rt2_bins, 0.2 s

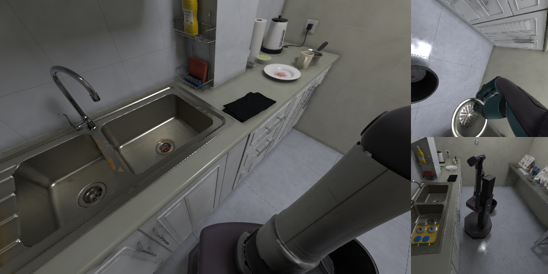R 283 -489 801, -39 -66 -65, 89 -7 -46, 0, tips 15 40 125, 22 52 122, 5 52 122, -10 40 66, -21 39 59. Base. Head 2 48. Camera 20 155 1335, 67 2 -74, 4 -100 0

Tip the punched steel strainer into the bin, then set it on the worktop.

0 154 153 141 139 128 128 255 128 128 128 128 128 128 128 128 128 128 128 128 128 128 128 128 128 128 128 128
